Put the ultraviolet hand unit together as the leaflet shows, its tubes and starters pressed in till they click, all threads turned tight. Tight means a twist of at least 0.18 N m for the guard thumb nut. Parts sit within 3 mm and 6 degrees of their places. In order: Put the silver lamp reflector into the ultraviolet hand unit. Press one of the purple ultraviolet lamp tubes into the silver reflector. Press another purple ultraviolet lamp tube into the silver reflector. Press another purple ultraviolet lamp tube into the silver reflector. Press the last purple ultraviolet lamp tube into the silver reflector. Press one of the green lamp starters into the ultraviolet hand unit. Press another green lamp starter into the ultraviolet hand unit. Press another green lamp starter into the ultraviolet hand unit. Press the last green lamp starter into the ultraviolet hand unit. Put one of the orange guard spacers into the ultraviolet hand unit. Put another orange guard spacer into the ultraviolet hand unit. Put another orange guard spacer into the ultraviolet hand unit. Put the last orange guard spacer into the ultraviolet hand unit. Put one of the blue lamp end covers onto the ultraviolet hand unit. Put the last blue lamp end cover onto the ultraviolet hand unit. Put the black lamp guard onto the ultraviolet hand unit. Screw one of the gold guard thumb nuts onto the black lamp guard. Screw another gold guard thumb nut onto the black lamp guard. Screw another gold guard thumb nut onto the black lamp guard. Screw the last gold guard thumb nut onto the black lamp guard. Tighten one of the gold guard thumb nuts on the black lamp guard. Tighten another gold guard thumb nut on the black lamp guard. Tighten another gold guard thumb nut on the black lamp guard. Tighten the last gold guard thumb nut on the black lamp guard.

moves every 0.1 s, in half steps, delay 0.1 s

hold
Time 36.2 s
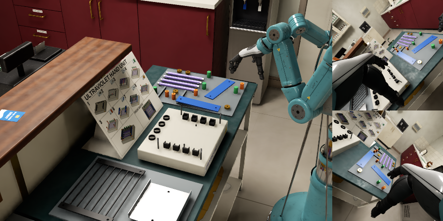C534 R611709653500600500416500554096t515488623i523605624m506606625e692693667 L577690595500600500584500446096t515512623i523394624m506394625e620699545

hold
Li501500500
Li502500500m501500500
Li502500500m502500500
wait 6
Ri501500500
Ri502500500m501500500
Rm502500500
Rm502500500
hold
Ri501500500
hold
Ri500498501 Li501502501
R503496523491504502500t500505501i500491501m500494500 L473508494503506503500t500495501i501509501m500506500e480500471
R506492561476512505500t500511501i500486501m500488500 L429522485507518506500t500489501i500514501m500512500e449496422
R524488588459516509500t500511501i500488500m500488500 L396532478510526509500t500489501i500512500m500512500e427486384
R550488600446514510500t500513500i500490500m500488500 L383536474514528510500t500487500i500510500m500512500e438480387
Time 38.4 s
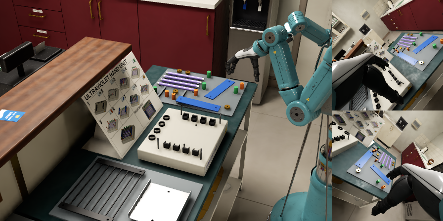C534 R611708658498600493418503557090t515493624i524596626m506600625e695692669 L571693594498600502581503441090t515507624i524404626m506400625e615699538

R582494587447504508500t500512500i500489500m500488500 L381536474516530512500t500488500i500511500m500512500
R609506561454492503500t500512500i500489500m500488500e628468514 L379536473516530512500t500488500i500511500m500512500
R619522534467480500500t500512500i500489500m500488500e628464497 L377536471514530511500t500488500i500511500m500512500
R619536520482472500500t500511500i500488500m500488500e618460489 L375538471514530511500t500489500i500505500m500510500
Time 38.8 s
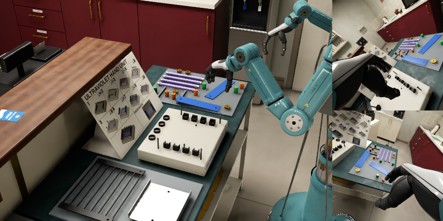C534 R627707674494590458419520555060t515508624i524582626m506585625e717686675 L546700589492599512566514426060t515492624i524418626m506415625e605694519

R610542530500470500500t500510500i500493500m500488500e602458487 L375538472516530512500t500497500i500505500m500505500
R599542552518474500500t500509500i500494500m500495500e584460485 L375538472516528512500t500498500m500504500
R581534575533480502500t500503500m500496500e563464486 L381536474514526511500t500501500i500501500m500501500
R561522590539488501500t500503500 L391534476512526511500t500493499i500504499m500504499
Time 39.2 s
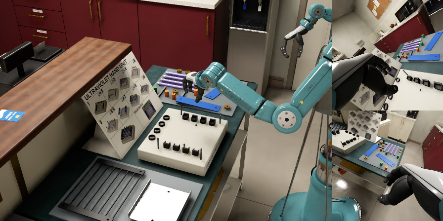C534 R650715682502590456410521538036t515521625i524572626m506572625e739678672 L520708583489596524548526416044t515484624i524425626m506424625e593687515

R545508597541494501500i500498499m500498499 L418526483508520510500t500497500i500501500m500501500
R534498592538498503500t500508499i500495499m500495499 L459512492t500493499i500504499m500504499
R526490582534500502500t500501500i501500500m500499500 L490504500501502502500t500501500i500499500m501499500
R523484577533502502500i500501500
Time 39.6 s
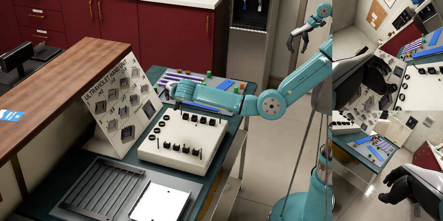C534 R660718702502598482407508537029t515524624i524568625m506569625e746673671 L503713580488594532535534412037t515479624i524427625m506427625e582678521

R516480563526502502500 L500500500m500498501
R508480535514502501500t500499500
R502482509
hold
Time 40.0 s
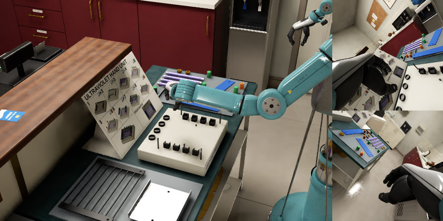C534 R663714715500600499408500539029t515524624i524569625m506569625e748671671 L503713580487594532534534413040t515481624i524426625m506426625e582678521

hold
R498500500
hold
R500500500
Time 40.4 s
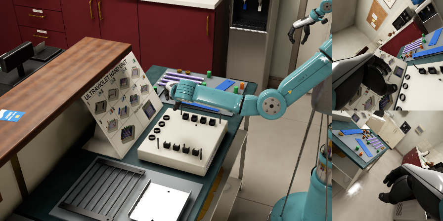C534 R663713715500600500408500539029t515524624i524569625m506569625e748670672 L503713580487594532534534413040t515481624i524426625m506426626e582678521

B502499505
B506497515
B511495527
B516494537
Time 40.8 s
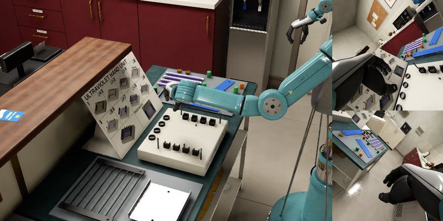C534 R660713715500600500407500537029t515524624i524569625m506569625e746670674 L503713577487594532536535413040t515481624i524426625m506426626e583678520

B521492547
B524491556
B527489563
B530489569
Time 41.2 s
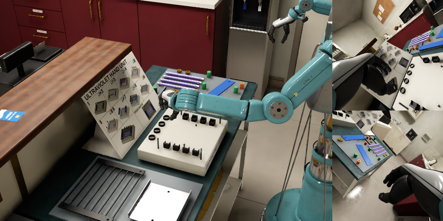C534 R635713719500600500403500524029t515524624i524569625m506569625e726670690 L498713560482594530548534419040t515481624i524426625m506426626e586678515

B532488574
B533488577
B533488577
B533488576
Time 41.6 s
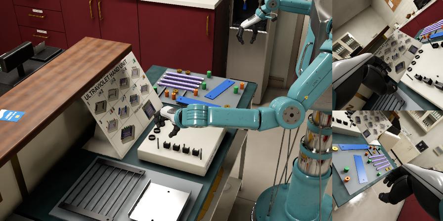C534 R595713718501600500400501502029t515524624i524569625m506569625e690670709 L497713533476594525564534432040t515481624i524426625m506426626e592678507

B532488574
B530489569
B527490563
B524491556
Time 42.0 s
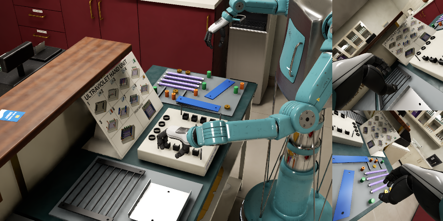C534 R555713707501600500402501479029t515524624i524569625m506569625e649670720 L501713505471594519578534448040t515481624i524426625m506426626e600678501

B520492548
B516494538
B511496527
B506497516
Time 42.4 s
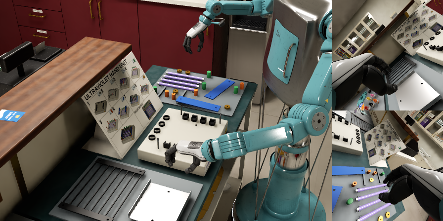C534 R531713695501600500406501465029t515524624i524569625m506569625e622670722 L508713487469594515585534460040t515481624i524426625m506426626e606678498

hold
hold
hold
hold
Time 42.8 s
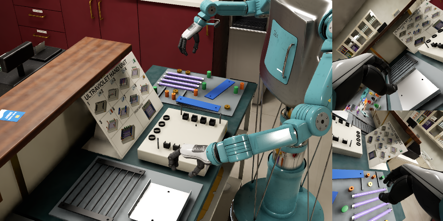C534 R527713692501600500407500462029t515524624i524569625m506569625e617670722 L510713483468594514586534463040t515481624i524426625m506426626e607678498

hold
hold
hold
R500508500e500504502 L500508500e500506500
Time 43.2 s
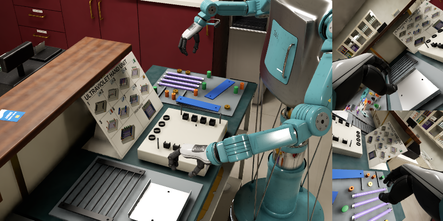C534 R527713692500600500407500462029t515524624i524569625m506569625e617670722 L510713483468594514586534463040t515481624i524426625m506426626e607678498

R500522500e500516502 L500524500e500522498
R500540500e500530502 L500542500e500538498
R500550500e500540500 L500552500e500546498
R500550500e500540500 L500550500e501548496
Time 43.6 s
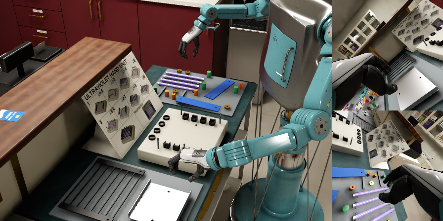C534 R527719692501600500407500462029t515524624i524569625m506569625e617674722 L510719483469594514586534463040t515481624i524426625m506426626e607682498

R500546500e500540500 L500544500e501548494
R500534500e500538502 L500534500e504546493
R500518500e500528502 Le504534491
R500504500
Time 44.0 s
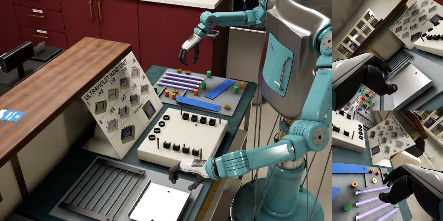C534 R527728692500600500407500462029t515524624i524569625m506569625e617682722 L510728484469594514586534463040t515481624i524426625m506426626e608692497

R500498500
hold
hold
hold
L499526498t500496500i500503500m500504499
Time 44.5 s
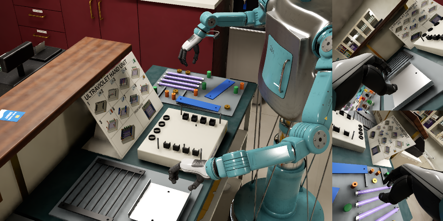C534 R527727692500600500407500462029t515524624i524569625m506569625e617683722 L510727483468594514586534463040t515481624i524426625m506426626e608694496

L497552495t500495500i500504500m500506499
L497572495i500504500m500505500
L499578498t500496500i500504500m500504500
L500574500t500497500i500504500m500503500
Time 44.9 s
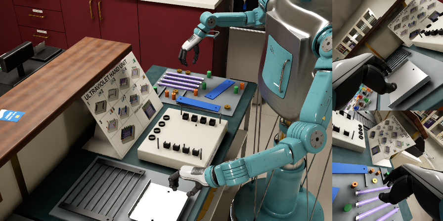C534 R527727692500600500407500462029t515524624i524569625m506569625e617683722 L509736483468594514586534463031t515477624i524430625m506431625e606695498

L500562500t500500501i500501500m501500500
L500536500t500494499i500503499m500503499
Lt500499500i500501500m500501500
Lt500495499i500502500m500502500
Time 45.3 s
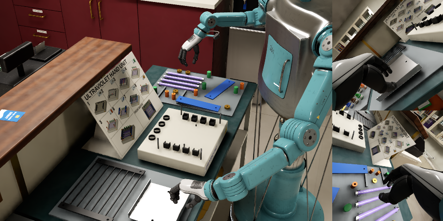C534 R527727692500600500407500462029t515524624i524569625m506569625e617683722 L509749483468594514586535463026t515474624i524433625m507433625e602694501

L500500500t501489497i499505499m500505499
L500502500t500499500i500499500m500500501
Lt499504501i500498501m500498501
Lt499507502
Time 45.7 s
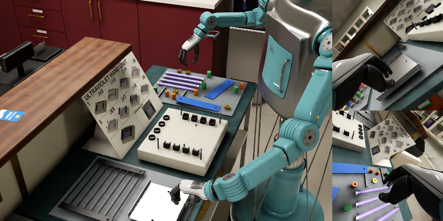C534 R527727692500600500407500462029t515524624i524569625m506569625e617683722 L509749483468594514586534463014t516466623i523437624m506437624e602694501

hold
hold
L500516502
L500530502
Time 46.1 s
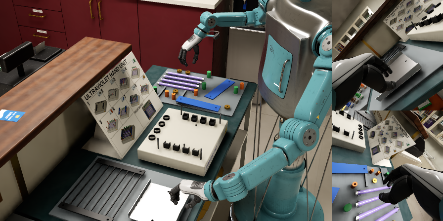C534 R527727692500600500407500462029t515524624i524569625m506569625e617683722 L509749483468594514586534463024t515472624i524433626m506434626e602694501

L500536502
L500530500
L500518498
L500506500
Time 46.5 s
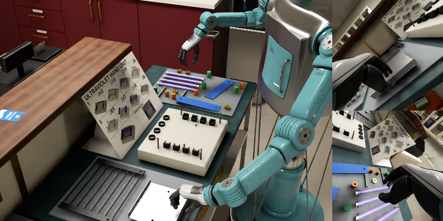C534 R527727692500600500407500462029t515524624i524569625m506569625e617683722 L509755483468594514586534463024t515473624i524433626m506434626e597692502

hold
Lt500496500i500504500m500503500
Lt500494500i500506500m500506500
Lt500494500i500506500
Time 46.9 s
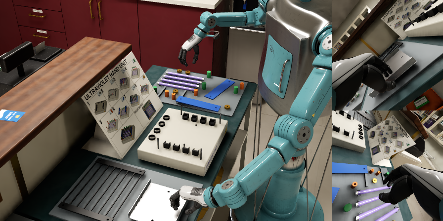C534 R527727692500600500407500462029t515524624i524569625m506569625e617683722 L509756483468594514586534463023t515472625i524434626m506434626e597692502

Lt500495500i500506500m500506500
Lt500495500i500506500m500506500
Lt500495500i500506500m500506500
Lt500495500i500507500m500506500
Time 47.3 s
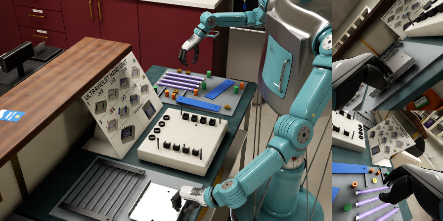C534 R527727692500600500407500462029t515524624i524569625m506569625e617683722 L509756483468594514586534463009t515465625i524442626m506442626e597692502

Lt500495500i500506500m500506500
Lt500496499i500503499m500502499
Lt502483493i498509496m499507495
L500498498t504470484i496515492m498513491
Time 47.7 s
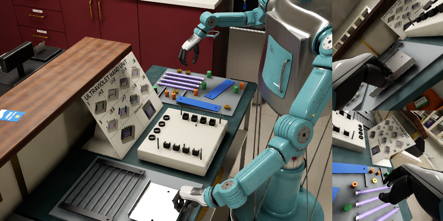C534 R527727692500600500407500462029t515524624i524569625m506569625e617683722 L509756483468594514586534463000t515462625i524447627m507447626e597692502

L500482498t505463479i495517490m498515490
L500460500i495515491
L500434500t506465481i494517492m501518490
L501414502i494519491
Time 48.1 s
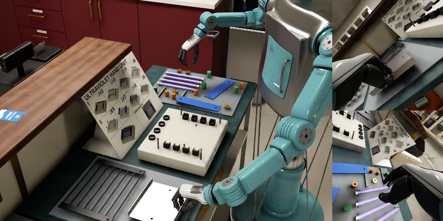C534 R527727692500600500407500462029t515524624i524569625m506569625e617683722 L509752483469594513586534463000t515458623i524448625m506447625e600694502

L503402507
L506404518
L515420541503498503500
L524440565503498505500
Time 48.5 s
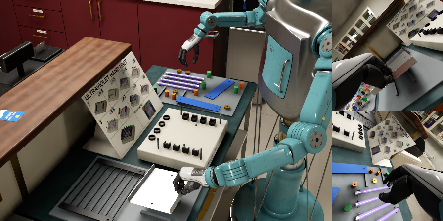C534 R527727692500600500407500462029t515524624i524569625m506569625e617683722 L510734484469594513586534463000t515458623i525448626m507447626e608696498

L530464583503498505500
L532482592503500505500
L533496594503500505500
L533498594503500505500t505467482m497520488
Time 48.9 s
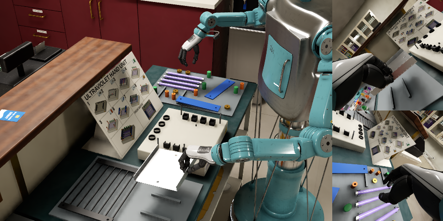C534 R527727692500600500407500462029t515524624i524569625m506569625e617683722 L515726500467593513586536464000t515458623i525448626m507447626e619702501

L535498595503498505500
L535498595503498507500
L533500594
L533500594503500505500e536528558
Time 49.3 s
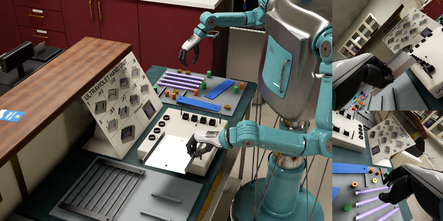C534 R527727692500600500407500462029t515524624i524569625m506569625e617683722 L522726520464592514586539466000t515459623i525448626m506447626e628709509

L533498594503498505500e536528566
L535498595503498505500e536524566
L535498595503500505500e537518562
L534500592503500505500e536510546
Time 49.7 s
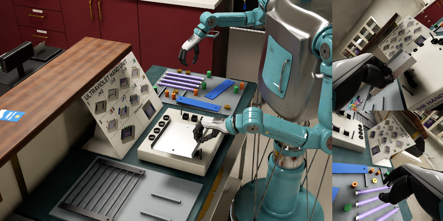C534 R527727692500600500407500462029t515524624i524569625m506569625e617683722 L529726540461591515585542468000t515459623i525448626m506447626e636714522

L534500592503500505500e536504531
L534504592503500505500e533500518
L532520584503498505500e532498512
L527538570e529498507
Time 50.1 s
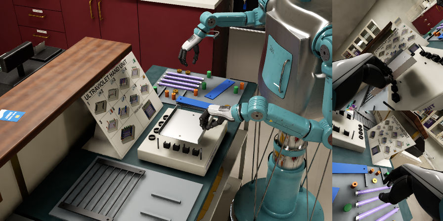C534 R527727692500600500407500462029t515524624i524569625m506569625e617683722 L536726559458589516584545469000t515459623i525448626m506447626e643716530

L517556541501500502500e522498501
L507562516e515498497
L500542500
L500516500
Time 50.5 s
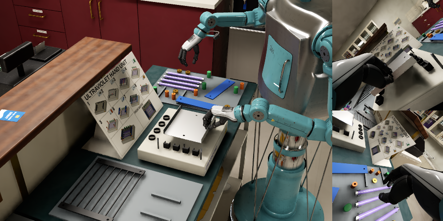C534 R527727692500600500407500462029t515524624i524569625m506569625e617683722 L540736569457589516583546470000t515459623i525448626m506447626e648715531

hold
hold
Lt506467482i494519490m498520487
hold
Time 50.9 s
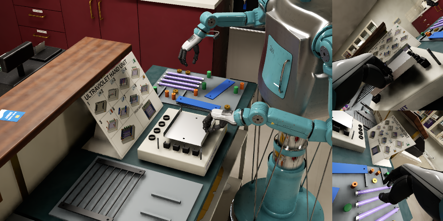C534 R527727692500600500407500462029t515524624i524569625m506569625e617683722 L540738569457589516583546470000t515459623i525448626m506447626e648715530

hold
L502516499497498503500
L502532499492496506500e513498507
L504534501e508498502
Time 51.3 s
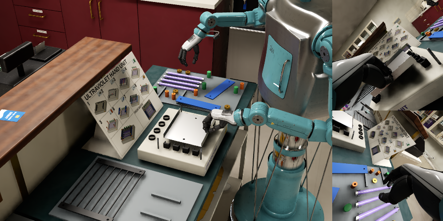C534 R527727692500600500407500462029t515524624i524569625m506569625e617683722 L540739569456588515583547470000t515459623i523448625m506447626e648715531

L502524500497498503500e503498497
L500520498e501498496
L500516500e500500498
L500508500
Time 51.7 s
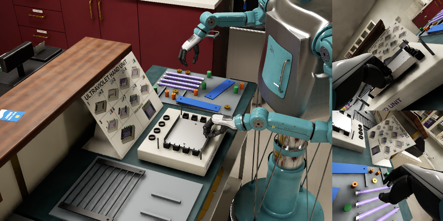C534 R527727692500600500407500462029t515524624i524569625m506569625e617683722 L540746569454588512583547470000t515459623i523448625m506447626e650715531

hold
hold
hold
hold
R481502502500476500500t500504500i500497500m500497500 L500500500t503483493i498510496m499511494
